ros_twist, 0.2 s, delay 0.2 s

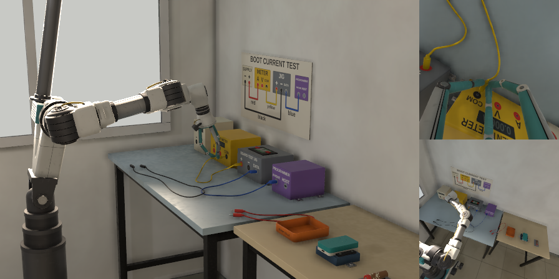R 758 132 52, 29 2 -96, -7 100 0, 4, tips 0 -17 198, 4 1 199, -4 1 200. Base. Camera -211 -2165 695, 37 90 -22, 93 -38 0

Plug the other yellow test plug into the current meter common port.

twist: {linear: {x: 0.013, y: -0.003, z: 0.000}, angular: {x: 0.00, y: 0.00, z: 0.00}}
gripper: {position: 0.017}
thumb: {thumb_x: 0.000, thumb_y: 0.000, thumb_z: 0.000}
index: {index_x: 0.000, index_y: 0.000, index_z: 0.000}
middle: {middle_x: 0.000, middle_y: 0.000, middle_z: 0.000}
cmd_vel: {linear: {x: 0.000, y: 0.000}, angular: {z: 0.00}}
